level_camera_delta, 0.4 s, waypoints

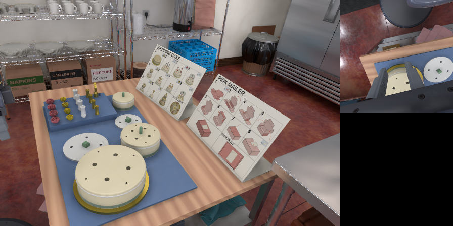R -392 418 521, 3 100 2, -55 0 84, 37. Base. Camera 1502, 5 53 84, 100 -9 0

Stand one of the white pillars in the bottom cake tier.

R510536650505487496499 B500500500
